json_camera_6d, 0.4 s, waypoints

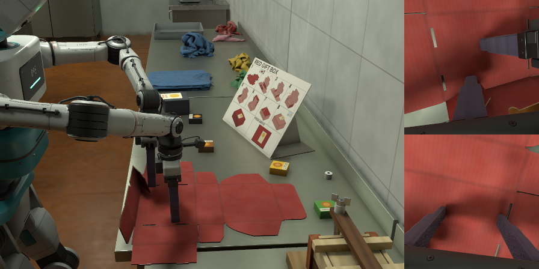R -81 213 1360, 3 92 40, 10 39 -91, 103. L -156 152 1444, 3 100 8, 4 8 -100, 0. Base. Camera 750, -1 -92 -40
{"right": {"position": [-0.081, 0.213, 1.360], "rotation": [0.995, -0.069, 0.075, 0.096, 0.395, -0.914], "gripper": 0.103}, "left": {"position": [-0.156, 0.152, 1.444], "rotation": [0.999, -0.030, 0.039, 0.042, 0.079, -0.996], "gripper": 0.000}, "base": [0.000, 0.000, 0.000]}

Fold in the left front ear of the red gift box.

{"right": {"position": [-0.092, 0.238, 1.370], "rotation": [0.995, -0.048, 0.093, 0.104, 0.392, -0.914], "gripper": 0.104}, "left": {"position": [-0.130, 0.126, 1.492], "rotation": [0.999, -0.033, 0.032, 0.039, 0.263, -0.964], "gripper": 0.013}, "base": [0.000, 0.000, 0.000]}
